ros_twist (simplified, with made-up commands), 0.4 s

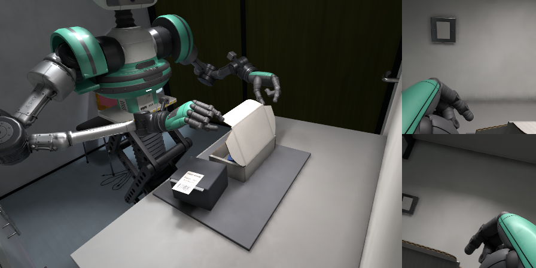R 446 -75 1046, 74 47 -47, 57 -8 82, 16, tips 15 25 124, 15 69 125, 7 43 73, -10 40 65, -22 40 57. L 484 174 1029, 42 -62 -67, -91 -25 -34, 15, tips 15 -25 124, 15 -68 125, 6 -44 74, -10 -41 66, -21 -39 60. Base. Camera 794 -521 1321, -60 65 -47, 77 63 -11

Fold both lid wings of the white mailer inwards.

right_twist: {linear: {x: 0.053, y: -0.061, z: -0.017}, angular: {x: 0.29, y: 0.65, z: 0.00}}
right_gripper: {position: 0.016}
right_thumb: {thumb_x: 0.000, thumb_y: 0.000, thumb_z: 0.000}
right_index: {index_x: 0.000, index_y: 0.000, index_z: 0.000}
right_middle: {middle_x: 0.000, middle_y: 0.000, middle_z: 0.000}
right_ring: {ring_x: 0.000, ring_y: 0.000, ring_z: 0.000}
right_little: {little_x: 0.002, little_y: 0.000, little_z: 0.003}
left_twist: {linear: {x: 0.000, y: 0.000, z: 0.000}, angular: {x: 0.00, y: 0.00, z: 0.00}}
left_gripper: {position: 0.015}
left_thumb: {thumb_x: 0.000, thumb_y: 0.000, thumb_z: 0.000}
left_index: {index_x: 0.000, index_y: 0.000, index_z: 0.000}
left_middle: {middle_x: 0.000, middle_y: 0.000, middle_z: 0.000}
left_ring: {ring_x: 0.000, ring_y: 0.000, ring_z: 0.000}
left_little: {little_x: 0.000, little_y: 0.000, little_z: 0.000}
cmd_vel: {linear: {x: 0.000, y: 0.000}, angular: {z: 0.000}}
